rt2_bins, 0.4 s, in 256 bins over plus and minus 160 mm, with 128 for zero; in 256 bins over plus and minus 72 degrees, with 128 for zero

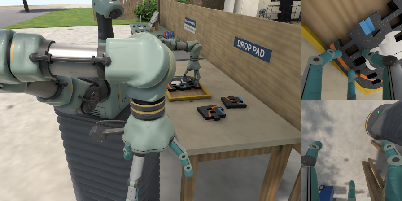R 363 -416 1158, 0 0 -100, 0 100 0, 142, tips 0 -82 147, 71 41 147, -71 41 147. L 215 761 906, 0 0 -100, -91 -42 0, 55, tips 0 36 147, 31 -17 147, -30 -19 146. Base. Camera 495 -722 1498, -34 83 -45, 93 37 -2

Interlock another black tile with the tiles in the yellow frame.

0 128 127 128 128 128 128 0 128 128 128 128 128 128 128 128 128 126 130 112 128 128 128 155 128 128 128 128 128 128 128 128 128 128 128 128
